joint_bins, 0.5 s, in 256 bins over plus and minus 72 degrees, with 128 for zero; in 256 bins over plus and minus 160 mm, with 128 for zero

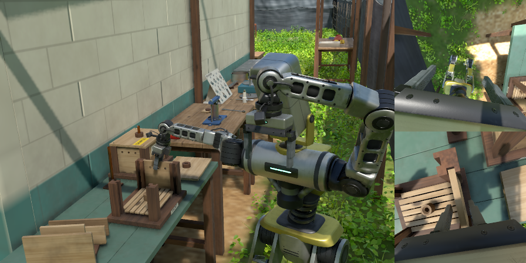R joints 105 143 -85 72 -106 82 -2, -84 -752 163, 9 -28 -96, -94 -33 1, 38. L joints 154 19 -110 82 148 -104 59, 334 72 510, 0 0 -100, 0 -100 0, 110. Torso joints 386. Base. Camera 1220 539 906, -75 -59 -30, -61 79 -5

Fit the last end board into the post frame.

123 127 133 129 131 132 129 87 128 128 128 128 128 128 128 255 128 128 128 128
